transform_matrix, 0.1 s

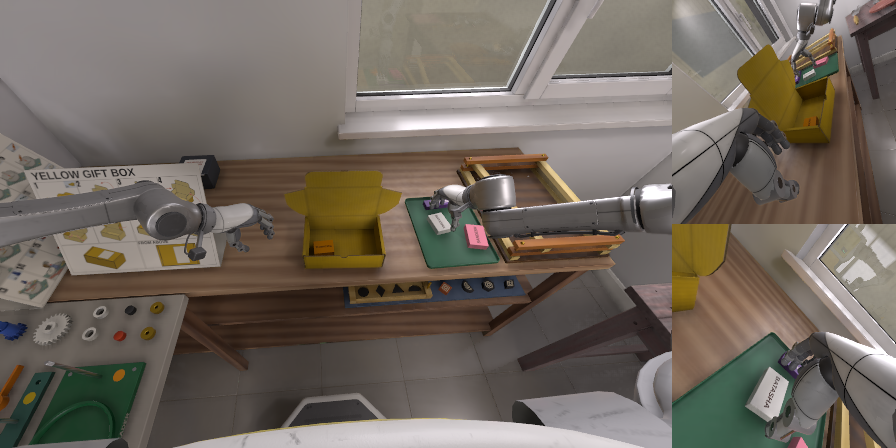R 652 -386 53, 2 -8 -100, 98 22 0, 85, tips 10 0 133, 25 101 136, 7 102 135, -12 102 132. L 542 167 134, 8 -11 -99, -57 81 -14, 49, tips 13 -18 134, 25 -83 135, 7 -83 135, -11 -84 131. Base. Camera 131 -6 696, 62 -5 -78, -8 -100 0
right matrix: -0.217 0.976 0.017 0.652 0.972 0.218 -0.084 -0.386 -0.086 -0.001 -0.996 0.053; gripper: 0.085; thumb: 0.010 0.000 0.133; index: 0.025 0.101 0.136; middle: 0.007 0.102 0.135; ring: -0.012 0.102 0.132
left matrix: -0.815 -0.574 0.079 0.542 -0.579 0.808 -0.112 0.167 0.001 -0.137 -0.991 0.134; gripper: 0.049; thumb: 0.013 -0.018 0.134; index: 0.025 -0.083 0.135; middle: 0.007 -0.083 0.135; ring: -0.011 -0.084 0.131
base: 0.000 0.000 0.000

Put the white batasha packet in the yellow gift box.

right matrix: -0.211 0.977 0.017 0.653 0.974 0.212 -0.083 -0.386 -0.085 -0.001 -0.996 0.031; thumb: 0.011 0.000 0.133; index: 0.025 0.101 0.135; middle: 0.007 0.101 0.135
left matrix: -0.815 -0.574 0.079 0.542 -0.579 0.808 -0.112 0.166 0.001 -0.137 -0.991 0.134; thumb: 0.013 -0.019 0.134; ring: -0.011 -0.083 0.131
